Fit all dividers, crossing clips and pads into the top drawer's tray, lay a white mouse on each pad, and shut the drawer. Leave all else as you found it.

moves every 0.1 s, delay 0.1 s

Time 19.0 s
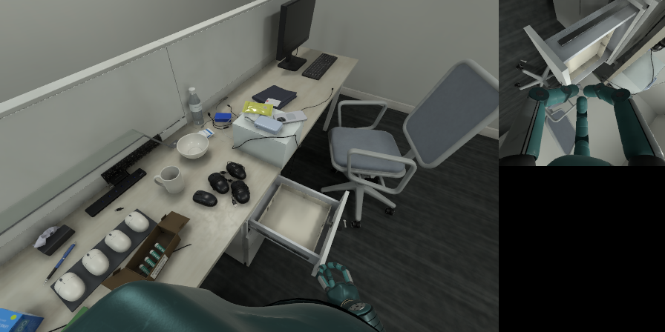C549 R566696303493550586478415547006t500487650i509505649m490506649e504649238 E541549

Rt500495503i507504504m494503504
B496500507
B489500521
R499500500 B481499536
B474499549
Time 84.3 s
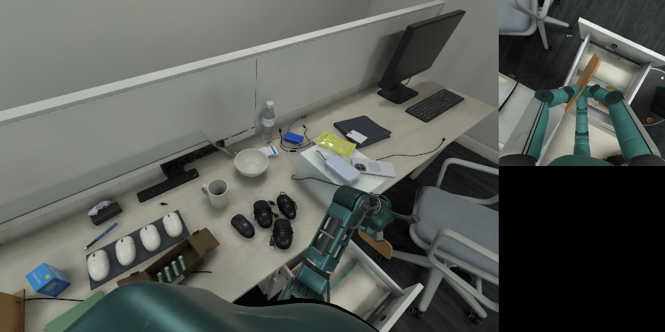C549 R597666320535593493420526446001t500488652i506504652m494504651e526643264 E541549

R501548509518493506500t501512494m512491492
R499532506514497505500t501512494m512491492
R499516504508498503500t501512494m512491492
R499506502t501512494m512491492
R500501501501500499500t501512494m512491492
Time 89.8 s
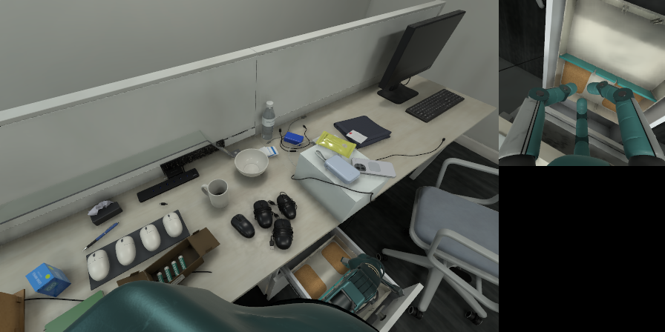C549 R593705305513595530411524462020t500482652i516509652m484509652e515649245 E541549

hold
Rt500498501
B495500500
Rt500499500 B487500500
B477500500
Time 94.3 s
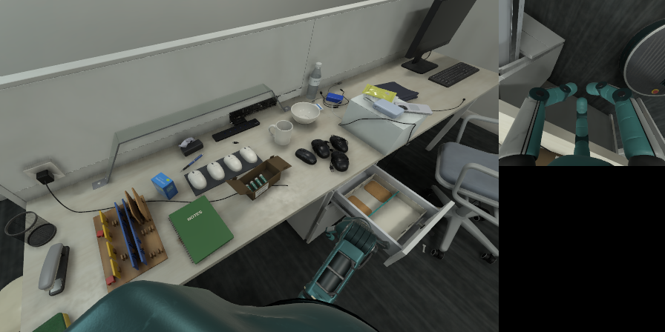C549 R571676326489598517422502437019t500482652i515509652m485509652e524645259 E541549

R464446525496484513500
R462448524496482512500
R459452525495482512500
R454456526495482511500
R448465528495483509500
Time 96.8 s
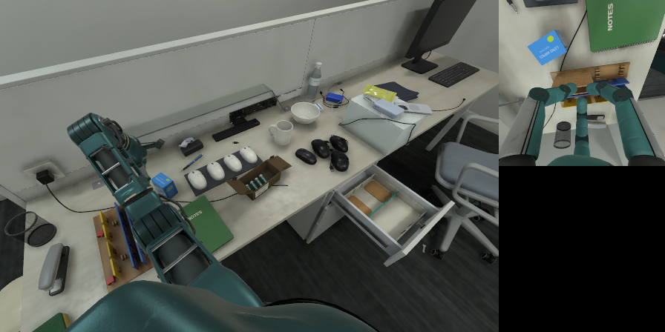C549 R409634348498600490498490400019t500482652i515509652m485509652e454602295 E541549

R467512493508493499500
R486514497
R497513500
R501508500
hold
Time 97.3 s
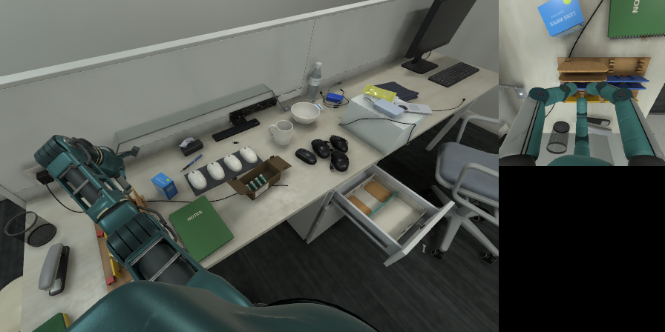C549 R397640346501600500506499400019t500482652i515509652m485509652e447600288 E541549

R500500500
hold
R500501500
R500508500
R501517499
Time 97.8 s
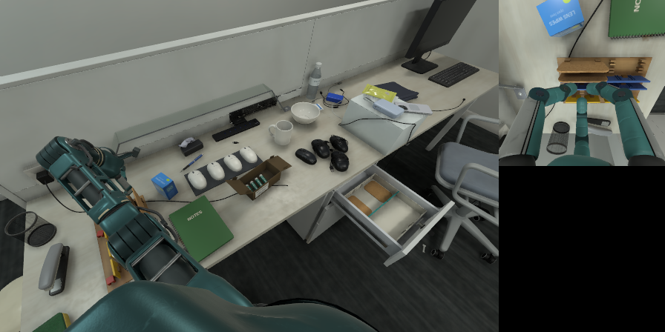C549 R397641346500600500506500400019t500482652i515509652m485509652e447600288 E541549

R501522498501500501500
R500524498
R500520498
R500515499
R500511500
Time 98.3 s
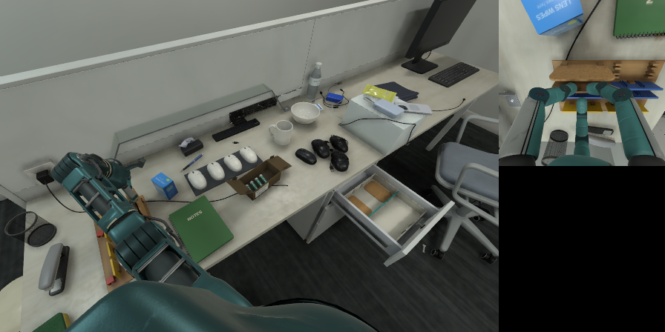C549 R397652345499600500506501400019t500482652i515509652m485509652e449606286 E541549

R500508500
hold
hold
Rt500503500i498499500m502499500
Rt500505500i496498500m503498500
Rt500505500m504498500
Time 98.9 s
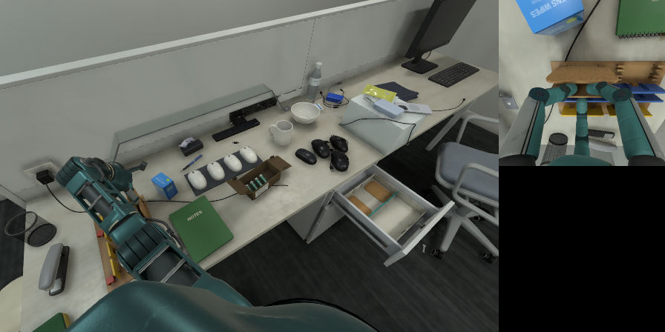C549 R397654345499600501506501400017t500483652i514508652m485509652e449606286 E541549

Rt500505500i496497500m504498500
Rt500505500i496497500m504498500
Rt500505500i496497500m504498500
Rt500500499i495497500m499500500
Rt500499500i495497500
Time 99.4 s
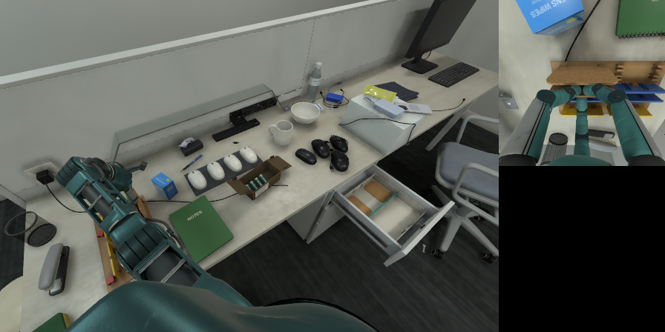C549 R397654345499600501506501400006t500490653i510506653m489507653e449606286 E541549

Rt500503499i497498498m504498498
Rt500508498i493496495m510494496
Rt500511495i489494491m515491492
R500497500t500511494i487492491m516491491
R501493500
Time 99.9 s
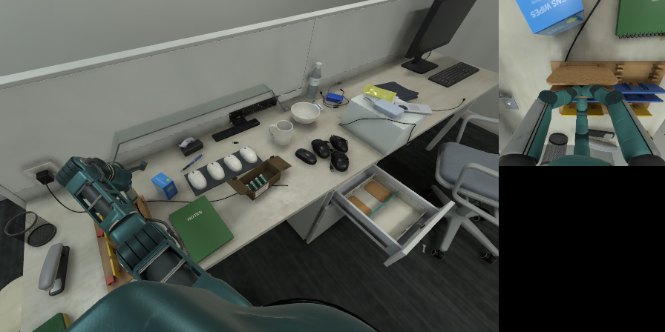C549 R397654345499600501506501400001t500493652i506504652m489506653e449606286 E541549

R500488500
R500485500
R500478500
R500471500
R500463500
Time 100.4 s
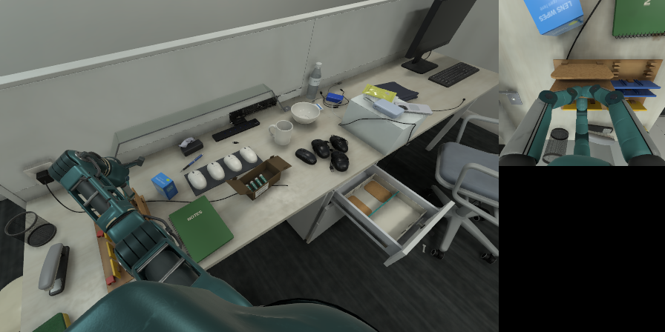C549 R397648345499600501506501400001t500493652i506504652m489506653e448604287 E541549

R500459500
R500464500
R501474499
R501487499
hold
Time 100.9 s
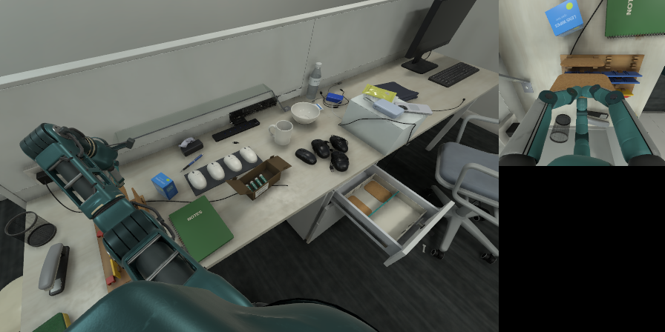C549 R397628345499600501506501400001t500493652i506504652m489506653e446597289 E541549

hold
hold
R512495506501505499500
R526489512502510499500
R543485518503515500500
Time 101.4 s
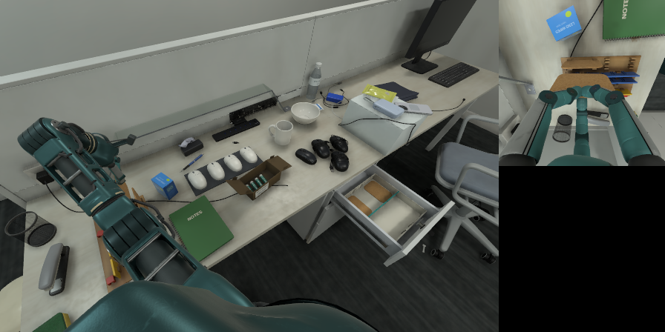C549 R401627347500600502501502400001t500493652i506504652m489506653e446597290 E541549

R555483522504519501500
R562484523506521502500
R564488523508521503500
R564493523511520503500
R564497523513518504500
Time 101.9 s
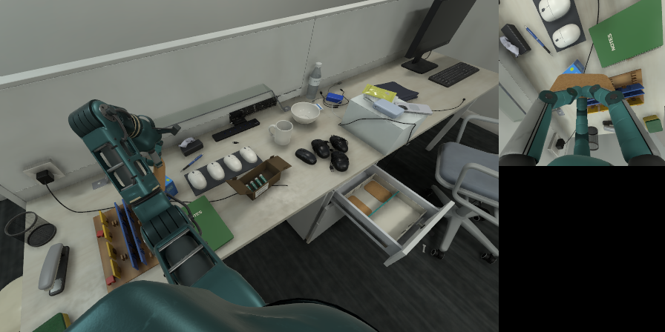C549 R431619359498599514466512407001t500493652i506504652m489506653e457605295 E541549

R565500522514515504500
R565501521515512503500
R565502518516510503500
R565502516516509504500
R567501512516509504500
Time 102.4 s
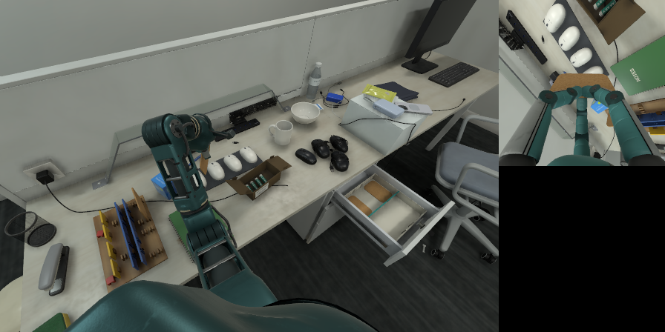C549 R466619371496591541443532424001t500493652i506504652m489506653e476620296 E541549

R567500509514508505500
R567500505511508506500
R568500502508508508500
R569502499504509509500
R568503497500510511500
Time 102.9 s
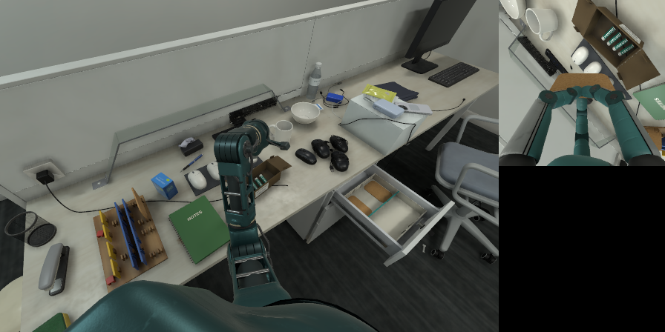C549 R506619375493580560426536443001t500493652i506504652m489506653e501632290 E541549

R567504494496511512500
R568504492493511512500
R567505489490512513500
R567505486488513514500
R565505483487514513500
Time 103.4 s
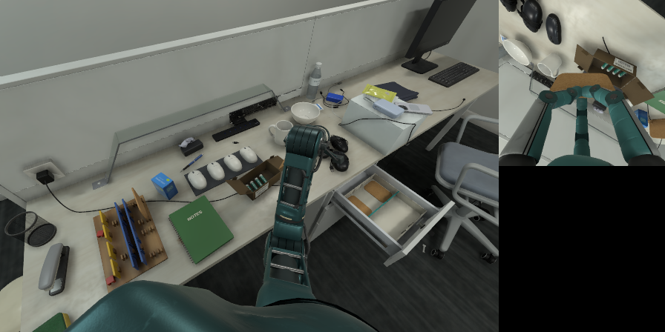C549 R542622370485585551410509458001t500493652i506504652m489506653e524627295 E541549

R565506480487516513500
R563508476487519513500
R562510474488522512500
R559515472489525510500
R556521471491527508500
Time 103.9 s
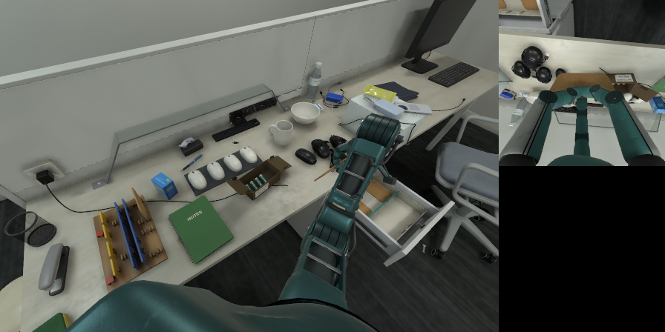C549 R576627356480591537402480495001t500493652i506504652m489506653e544617295 E541549

R552527470492530506500t500508495m516492490
R548533468493532503500
R542538466495533500500
R537541463496534498500t500510495m515492491
R531541460497534497500
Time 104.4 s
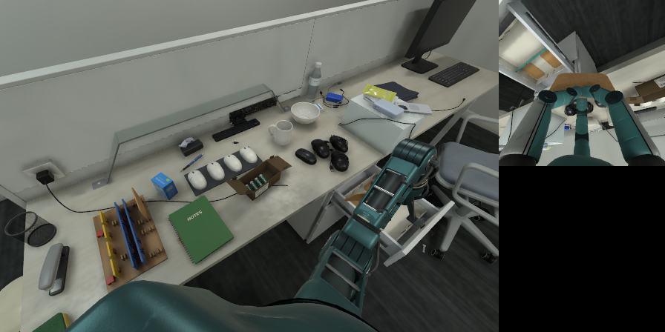C549 R599644341493593535415476547001t500493651i506504652m490506652e550619288 E541549

R526541456498534497500
R521541452498533496500
R517539449498533496500
R511535448499532496500
R507531450499530497500
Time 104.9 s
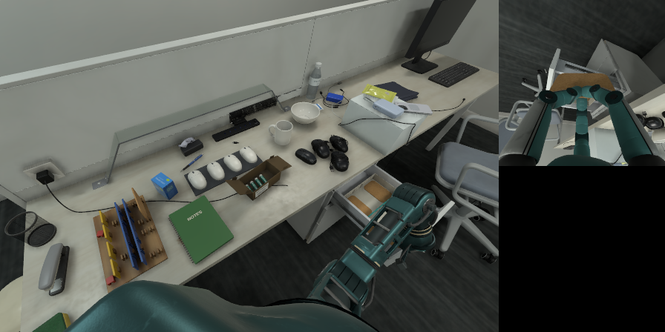C549 R613666315520594528458482589001t500493652i506504652m490506652e547630275 E541549

R503523460498523497500
R501515472498516498500
R500508486499508499500
hold
hold
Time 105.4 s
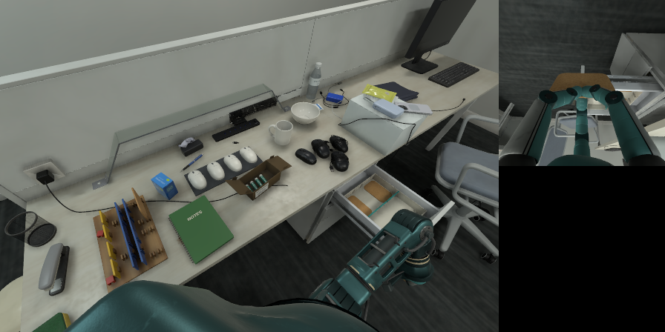C549 R614675299531593519487485598001t500493652i506504652m490506652e543636267 E541549

hold
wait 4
B503500500
B509500500
R501500501 B518500500
B527500500
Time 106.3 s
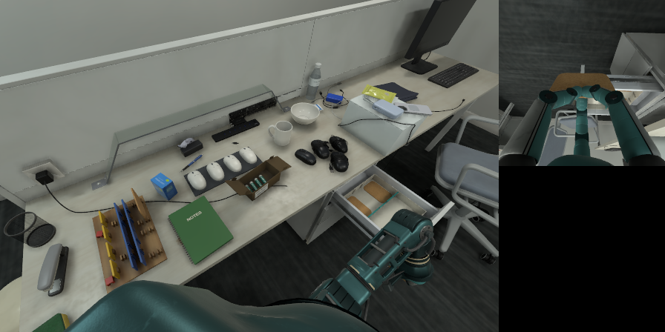C549 R615674299531593519487485598001t500493652i506504652m490506652e544636268 E541549

B536500500
B545500500
B552500500
B558500500
B562500500
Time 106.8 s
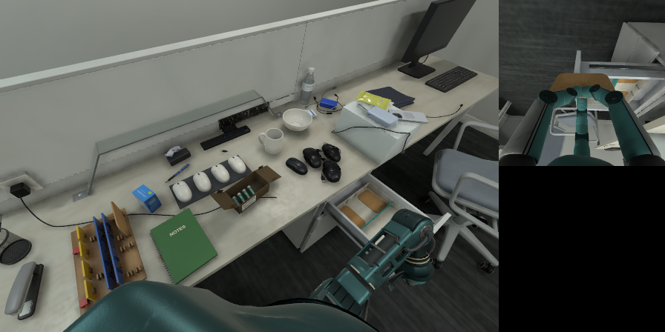C549 R615674299531593519487485598001t500493652i506504652m490506652e544636268 E541549

B566500501
B569500501
B570500500
B569500500
B567500500
